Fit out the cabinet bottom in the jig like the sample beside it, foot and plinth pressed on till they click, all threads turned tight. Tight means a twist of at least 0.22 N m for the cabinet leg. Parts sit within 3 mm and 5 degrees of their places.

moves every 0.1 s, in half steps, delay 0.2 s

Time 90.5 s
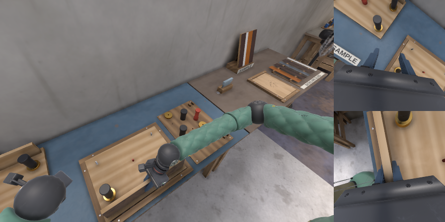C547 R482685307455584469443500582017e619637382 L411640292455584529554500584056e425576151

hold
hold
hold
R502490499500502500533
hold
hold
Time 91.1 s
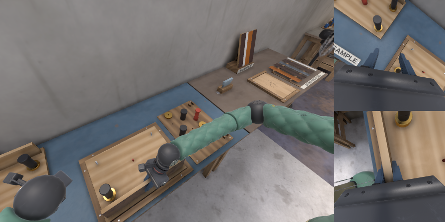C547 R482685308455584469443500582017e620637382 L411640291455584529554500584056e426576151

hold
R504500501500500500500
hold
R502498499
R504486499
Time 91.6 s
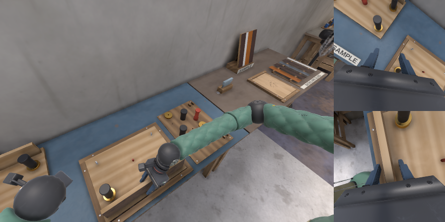C547 R482684308455584469443500582050e619636382 L411640291455584529554500584056e426576151

R504468499
R508442506500502500500e491470515
R512422515500506500500
R527418540500514500500
R542432564498522501500
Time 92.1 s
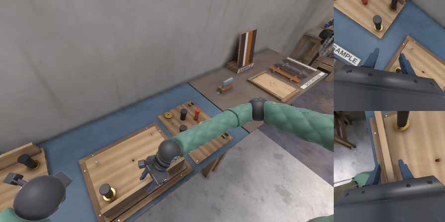C547 R482676309454584470444500583050e619633384 L411640291455584529554500584056e426576151

R553450585499528502500
R557466592499532502500
R561482598501534502500
R560490596501534502500e586490513
R560494596499534502500e587490510
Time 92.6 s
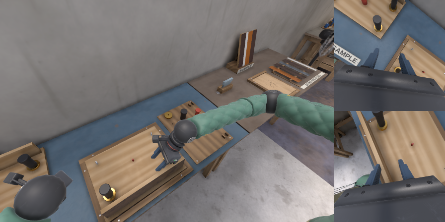C547 R494662328447583480465500594050e635627390 L411640292454584529554500584056e426576151

R561496598499534502500
R563498599501534502500
R563498597501532502500
R563500597501534502500e576490497
R563498597501534502500e569486496
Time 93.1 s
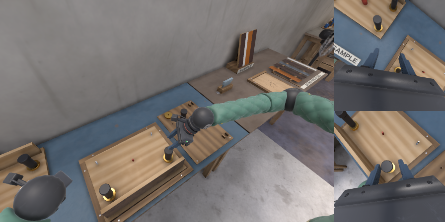C547 R510661354442582497495500600050e660625392 L411640291455584529554500584056e426576150

R563496597501534502500e567486495
R563496597501534502500e564490491
R562498595502532501500e558488491
R565498599502534501500e558486491
R565498597501534502500e553486490
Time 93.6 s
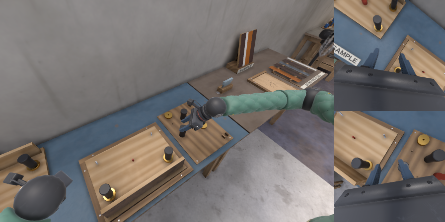C547 R526661379443581515525500597050e681621390 L411640291455584529554500584056e426576150

R565498597501534502500e547488490
R565500599502534501500e543488491
R565506597502532501500
R561512589502530501500
R554518581502528501500
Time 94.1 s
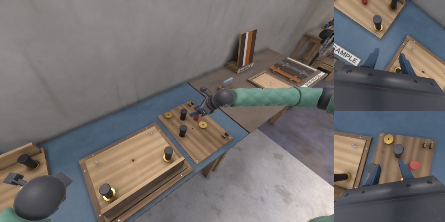C547 R543662405449580532554500584050e697617387 L411640291455584529554500584056e426576150

R540524558502520501500
R521528525500510500500
R508522508500504500500
R502512499
R501504498
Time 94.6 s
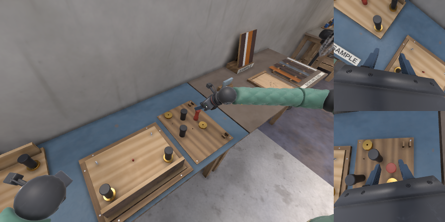C547 R553668420455579541567500574050e704617384 L411640291455584529554500584056e426576150

hold
hold
R504508499e490502503
R504522499e490508501
R502542499e489518497
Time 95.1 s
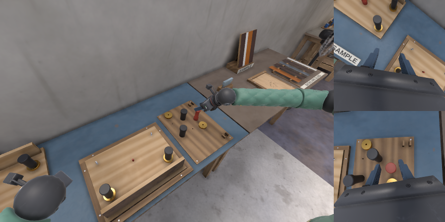C547 R553669420455579542568500574050e704618384 L411640291455584529554500584056e426576150

R502558499e488528493
R502560499e488528493
R504556501e488526493
R504544499
R503528497
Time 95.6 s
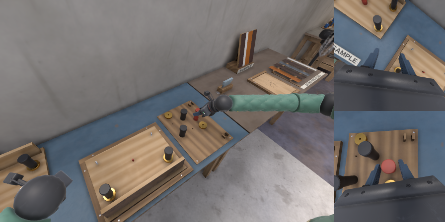C547 R553682420455579542567500574050e703622382 L411640291455584529554500584056e426576150

R501512498
hold
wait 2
R502498499500500500460
R504498499500500500460
R504496499500500500460
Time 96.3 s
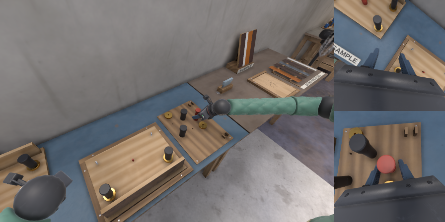C547 R553688420455579542567500574050e702625381 L411640291455584529554500584056e426576150

R502496499501500502469
hold
hold
R504490499
R504476499
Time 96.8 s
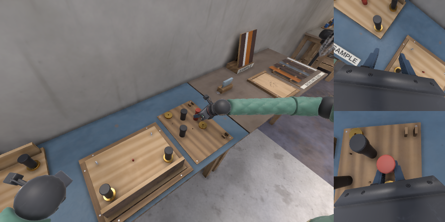C547 R553688420454579542567500574022e702625381 L411640291455584529554500584056e426576150

R499450498
R494422493
R478410481e477476523
R457414462500498500500
R436432445
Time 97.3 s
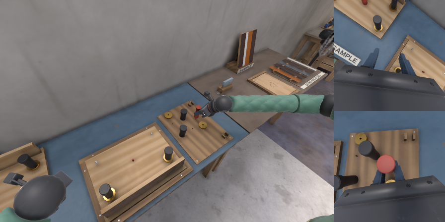C547 R553679419454579542567500574022e703622382 L411640291455584529554500584056e426576150

R423452434500498500500
R417472429500498500500e407528516
R414486423500496500500e400530512
R413492422500496500500e396534507
R416498423500496500500e395538501
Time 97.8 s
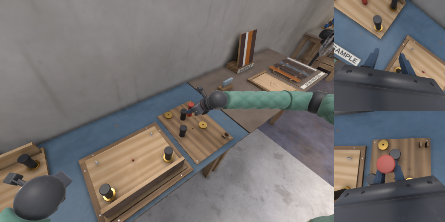C547 R535664405454579541566500575022e687624388 L411640291455584529554500584056e426576150

R413500422e392538497
R414502423501496502500e391534494
R414502423e392530489
R416502425500496500500
R414498423
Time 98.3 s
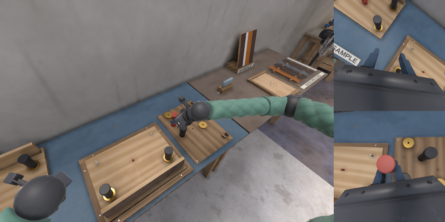C547 R511664385453579539564500577022e661632388 L411640291455584529554500584056e426576150

R412500424500496500500
R413500422
R416502425501498502500e393514472
R416506425501496502500
R416512425
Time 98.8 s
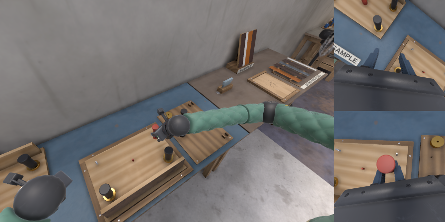C547 R488665366452579538562499579022e633639383 L411640291455584529554500584056e426576150

R419522428500496500500
R424534433
R446542450
R472544472
R493534489
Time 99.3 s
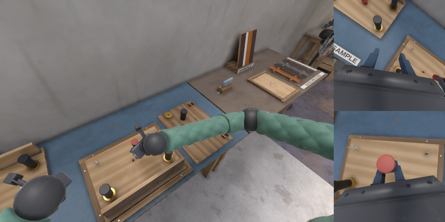C547 R465670347451579537559499581022e609643373 L411640291455584529554500584056e426576151

R504520499
R504508501
hold
hold
hold
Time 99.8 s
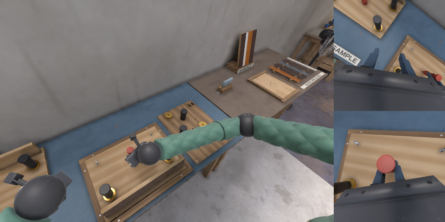C547 R461679344451579537559499581022e606647369 L411640292454584529554500584056e425576151

hold
hold
hold
hold
R504504499
R504510499
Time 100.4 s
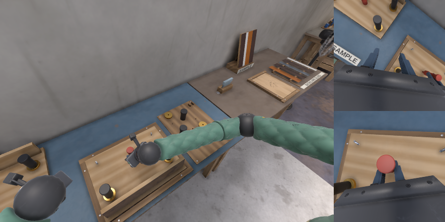C547 R461679344451579537559499581022e606647369 L411640291455584529554500584056e425576151

R504514499
R502514499
R502516499
R502514499
R504508499
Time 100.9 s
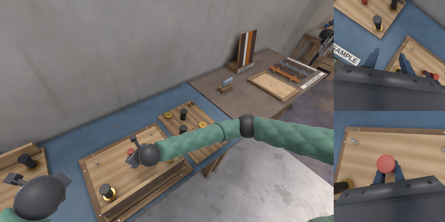C547 R461682344451579537559500581022e606648368 L411640291455584529554500584056e425576151

hold
hold
hold
R502502499
R502508499e491498498
R502512499e491490504
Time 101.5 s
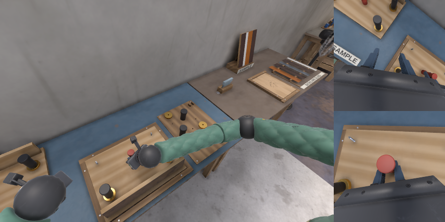C547 R461684344451579537559499581022e607649368 L411640291455584529554500584056e425576151

R502516499e489486507
R502522499e490484509
R502524499e489486507
R502526499e492494502
hold
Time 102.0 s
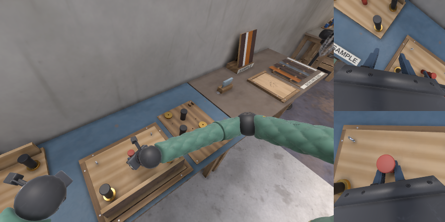C547 R461685344450578537559500581022e606646370 L411640291454584529554500584056e425576151

hold
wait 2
R502518499
R502508499
R502500499
R502492499
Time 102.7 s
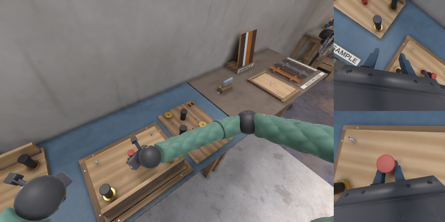C547 R461685344450578537559500581022e606644371 L411640291455584529554500584056e425576151

R502490499
hold
hold
hold
hold
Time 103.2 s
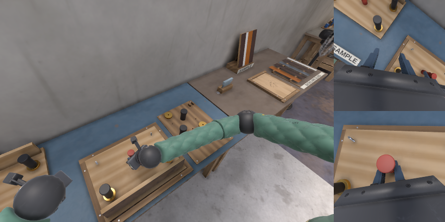C547 R461685344450578537559500581022e606644372 L411640291455584529554500584056e426576151

hold
R504490499499498498524 L504498499500500500509
hold
L504496499
R504492499499500498500
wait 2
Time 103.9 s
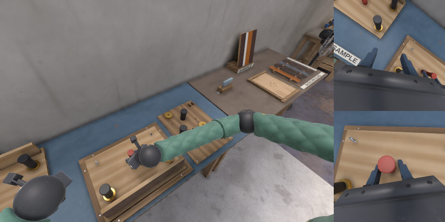C547 R461684344450579536559500581046e606643372 L411640291455584529554500584065e426576150

R502490499
R502476499
R504450499 L508498506500502500500
R504422501 L514500515
R506396500 L528506534501506502500e485516543
